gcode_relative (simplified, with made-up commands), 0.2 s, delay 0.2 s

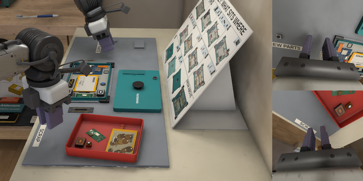R 568 -143 71, 0 1 -100, 87 -49 0, 17. L 592 305 56, 34 6 -94, 20 -98 1, 30. Base. Camera 850 -690 518, -13 84 -53, 99 16 1

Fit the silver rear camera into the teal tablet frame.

T2 G91 G1 X-5.8 Y33.2 Z-1.4 A0.0 B0.0 C0.3 S29.6
